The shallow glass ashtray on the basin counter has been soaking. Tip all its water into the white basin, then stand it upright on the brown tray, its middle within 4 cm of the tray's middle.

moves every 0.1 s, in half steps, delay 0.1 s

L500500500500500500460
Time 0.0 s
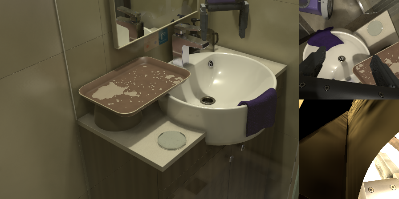C532 R674586561500600500600500505094e728530510 L547604501500600500400500495094e613528470

L499506499500502500460
L493516495500504500460
L485532490500506503460
L475552485501510504461
L467570479501516507500
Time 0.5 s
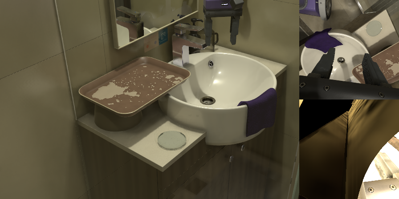C532 R674586561500600500600500505094e728530510 L545609499499600500400499499051e612529471

L463582475501518507500
L460586474501518507500
L459586473501518507500
L460586474501518507500
L461586476501518507500
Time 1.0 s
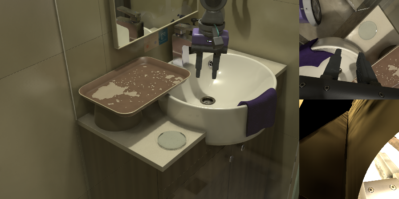C532 R674586561500600500600500505094e728530509 L534632492493600502401493515034e601533476

L464586476501518507500
L465586477500516508500
L472584482501514507500
L478578488501512504500
L486564491500506503500
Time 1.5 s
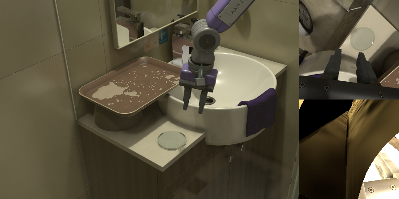C532 R674586561500600500600500505094e728530509 L525656486488599504405487530034e586542482

L494544497500502503500
L499522499
L500508500
hold
hold
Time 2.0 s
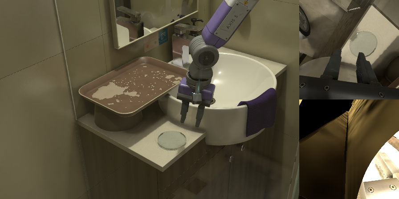C532 R674586561500600500600500505094e728530510 L524664486487599504406486532034e580548483

hold
L500510500
L497524500
L491544503
L490558504
L491560503
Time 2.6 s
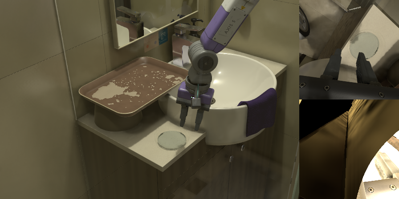C532 R674586561500600500600500505094e728530510 L523669486487599504406486532034e576552483

L491552503
L493540501
L496528501
L499514501
hold
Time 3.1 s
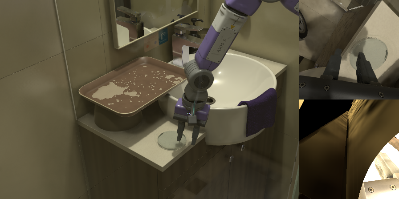C532 R674586561500600500600500505094e728530510 L521682486487599504406486532034e569561484

L500500500
hold
L500500500500500500466
hold
hold
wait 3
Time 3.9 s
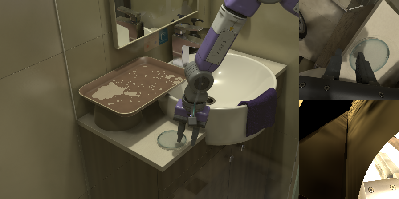C532 R674586561500600500600500505094e728530510 L521683486487599504406486532024e569561484

hold
hold
hold
hold
hold
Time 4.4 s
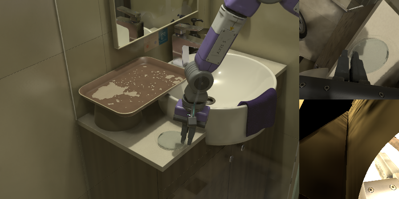C532 R674586561500600500600500505094e728530510 L521683487487599504406486532009e569561484

L500496500
L500492500
L499480501
L499466501
L500450500
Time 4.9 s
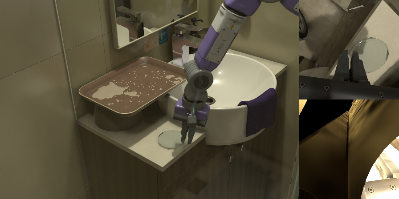C532 R674586561500600500600500505094e728530510 L521681487487599504406486532009e570560484

L501436499
L500428500
L501424501500502500500
L505430506500504500500
L509440513501506501500
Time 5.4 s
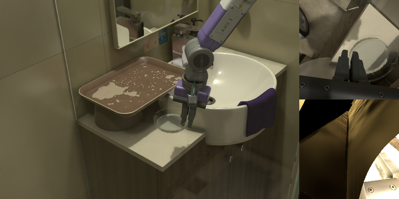C532 R674586561500600500600500505094e728530510 L521664487487599504406486532009e578550483

L516454520501510501500
L524466529500514500500
L533480538500520500500
L538488547501524501500
L545496551501526501500
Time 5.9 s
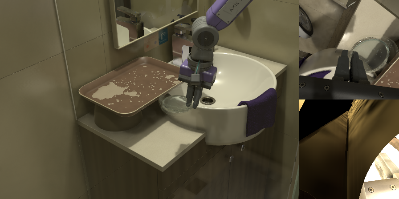C532 R674586561500600500600500505094e728530510 L527653493488599506411486543009e587542482

L549502556500528500500
L549504558500528500500
L550504557500528500500
L549504556501528501500
L547504554501528501500
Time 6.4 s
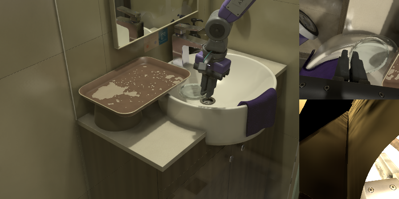C532 R674586562500600500600500505094e728530510 L539654508490599509425487564009e591539484

L543504550501526501500
L538504544501522499500
L528502534501518499500
L520500525501512501500
L514500515501508501500
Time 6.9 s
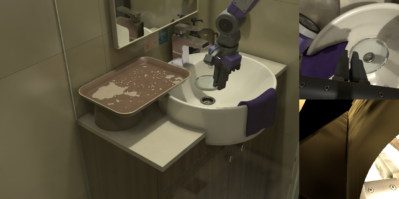C532 R674586562500600500600500505094e728530510 L550655521492599511441486580009e593538486

L507498507
L503498503
hold
hold
hold
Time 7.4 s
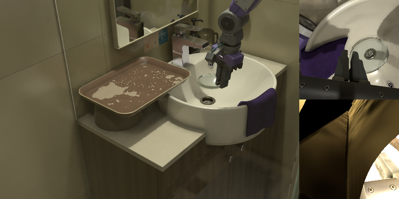C532 R674586561500600500600500505094e728530510 L552655523492599512444486582009e593538487

hold
hold
L500496497497500503500
L500494494491500503500
L499490493483500505500
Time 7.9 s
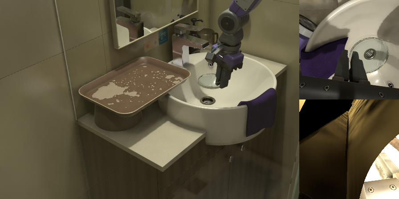C532 R674586561500600500600500505094e728530510 L552655523492599511444487582009e593538487

L496486490476502509500
L495482488470502512500
L495480486468500513500
L496478487467500514500
L496478490466500513500
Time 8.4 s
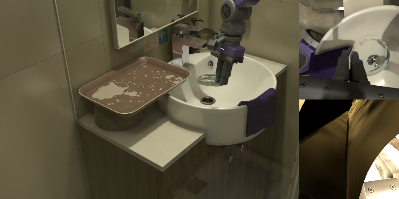C532 R674586561500600500600500505094e728530510 L551651520484598487445502583009e595538491

L496480493466500513500
L497482494466500513500
L497480494466500513500
L499482496466500513500
L500484497466500513500
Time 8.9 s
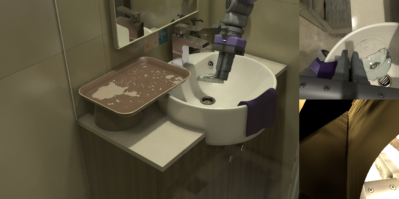C532 R674586561500600500600500505094e728530510 L550646517473586456443523579009e594541501

L500484500466500513500
L501484501466500513500
L501486501464500511500
L501486504464500511500
L501488507466500513500
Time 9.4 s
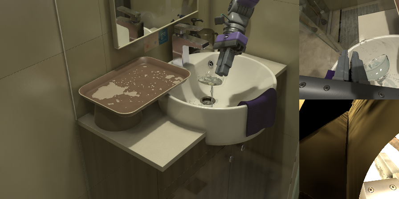C532 R674586561500600500600500505094e728530510 L550642517465563430440542568009e594548515

L505490512466500513500
L506492516464500514500
L506494519464500514500
L506494521466502513500
L508496523466502513500
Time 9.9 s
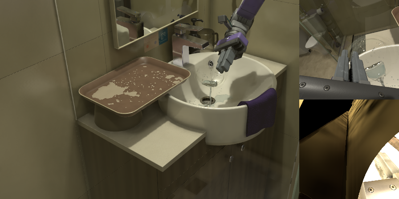C532 R674586561500600500600500505094e728530509 L551639521459531414434554551009e596561531

L509498522466500513500
L508500520467500511500e521564546
L506500519473500509500e528556542
L505500514480500508500e526542531
L504500507488500505500e518526519
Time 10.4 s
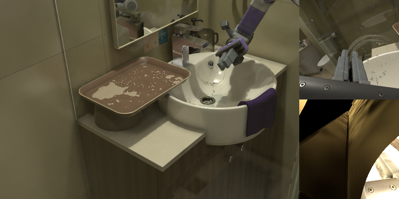C532 R674586562500600500600500505094e728530510 L553639527457500410428561534009e602578544

L501500501494500503500
hold
hold
hold
hold
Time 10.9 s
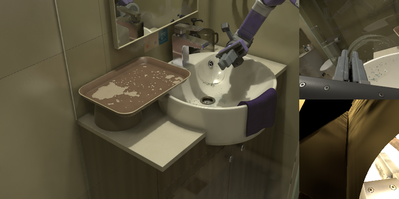C532 R674586561500600500600500505094e728530510 L554639528457494410427561530009e604581546

L497498500504500499500
L490496498510500496500
L483492497519500494500
L476488495524500491500
L470488495530500488500
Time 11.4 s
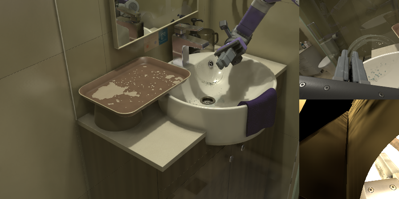C532 R674586562500600500600500505094e728530510 L552639527457502410429561535009e603577544

L468488495533502489500
L468488495536502489500
L468488497534500487500
L466490499534500487500
L465492500533502489500
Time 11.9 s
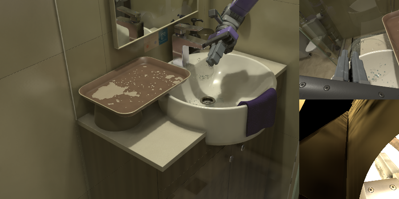C532 R674586561500600500600500505094e728530510 L543636526459535416436555554009e598562532

L463494499533502489500
L462496500534500487500
L457498501536500489500
L456498503536500489500
L452500504533500489500
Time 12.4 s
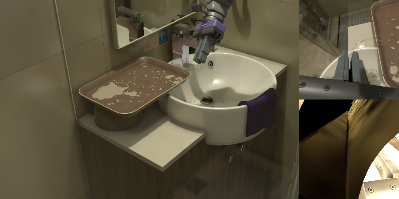C532 R674586561500600500600500505094e728530510 L533635526465565433442541570009e593553519

L450502505533502489500
L446506504536502489500
L445508505536500489500
L442510505533500489500
L439512508533502489500
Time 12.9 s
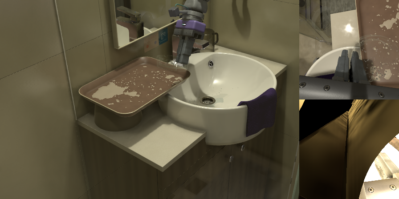C532 R674586561500600500600500505094e728530510 L519636527473587458446523581009e586551509

L435514506536502489500
L433516507536500489500
L433516507534500487500
L435518509534500487500
L437524509533500489500
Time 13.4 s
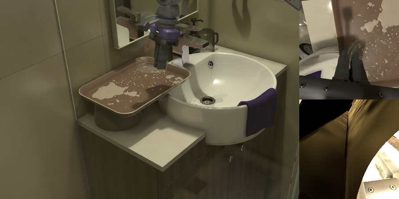C532 R674586561500600500600500505094e728530509 L501640529485598488449502586009e574561503

L443534506530502491500
L460548504521500494500
L477556502511500498500
L494556503504500499500
L500548500
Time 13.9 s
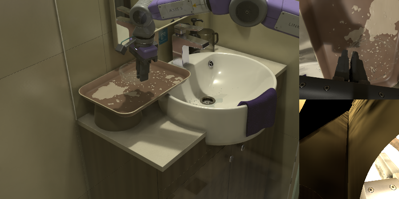C532 R674586561500600500600500505094e728530510 L488651530492599511449487585009e562581498

L501534501
L500520500
hold
hold
hold
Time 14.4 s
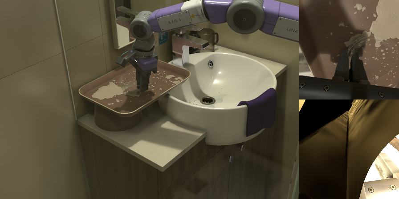C532 R674586561500600500600500505094e728530510 L488659530493599512449486585009e561585498

hold
hold
hold
L500502500500500500523
hold
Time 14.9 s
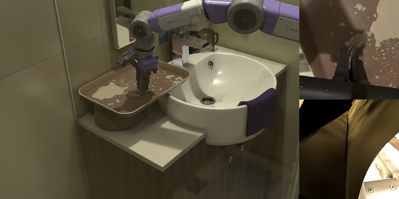C532 R674586561500600500600500505094e728530510 L488659530493599512449486585009e561585498

hold
hold
hold
hold
L500498500
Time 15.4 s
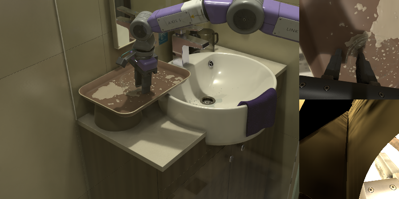C532 R674586561500600500600500505094e728530510 L488660530493599512449486585032e561585498

L500486500
L503470497
L507446493
L512428489
L525420485
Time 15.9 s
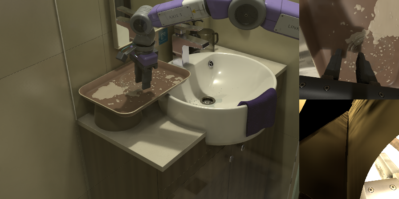C532 R674586561500600500600500505094e728530510 L489653529493599512449486585032e562580497

L539420483
L553426481
L560440480
L549458485
L530474491
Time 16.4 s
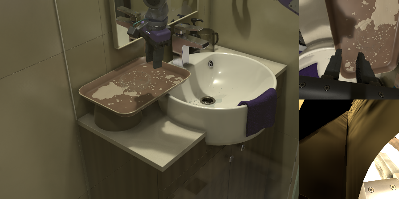C532 R674586561500600500600500505094e728530510 L500633525492599512449486585032e573558492

L514490495
hold
hold
hold
hold
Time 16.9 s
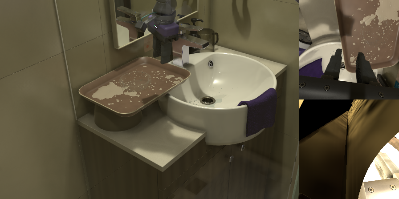C532 R674586561500600500600500505094e728530510 L504630523492599512449486585032e576553490

hold
hold
hold
hold
hold
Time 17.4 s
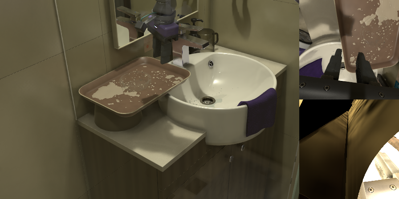C532 R674586561500600500600500505094e728530510 L504630523493599512449486585032e576553490

hold
hold
hold
hold
hold
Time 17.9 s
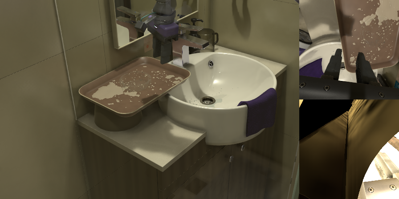C532 R674586561500600500600500505094e728530510 L504630523493599512449486585032e576553490

hold
